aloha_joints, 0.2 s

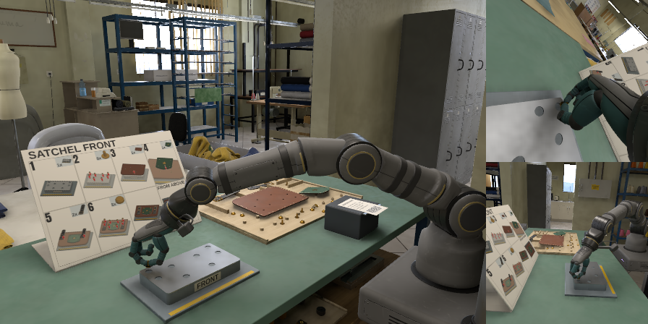R joints -52 56 -6 49 -4 34 14, 496 500 44, 5 4 -100, 77 63 7, 0, tips 14 31 90, 16 45 92, 6 37 57. Torso joints 496. Base. Camera -163 855 450, 70 -68 -24, -70 -72 -1
[-0.914, 0.980, -0.107, 0.864, -0.076, 0.599, 0.249, 0.00, 0.014, 0.031, 0.090, 0.016, 0.045, 0.092, 0.006, 0.037, 0.057, 0.496, 0.000, 0.000, 0.000]

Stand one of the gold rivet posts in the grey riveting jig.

[-0.915, 0.986, -0.109, 0.881, -0.078, 0.574, 0.253, 0.01, 0.015, 0.034, 0.089, 0.016, 0.043, 0.091, 0.006, 0.037, 0.057, 0.496, 0.000, 0.000, 0.000]
